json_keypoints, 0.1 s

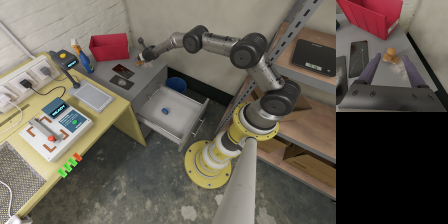R 763 29 417, 78 -11 -61, -15 -99 0, 62. Camera 49 453 1044, 37 -36 -86, -69 -72 0
{"arm": {"points": [669.0, 42.4, 490.6, 769.0, 69.3, 417.3, 757.1, -11.8, 417.2]}}

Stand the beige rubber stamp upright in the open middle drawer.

{"arm": {"points": [690.9, 40.8, 475.5, 790.9, 67.7, 402.3, 779.0, -13.5, 402.2]}}
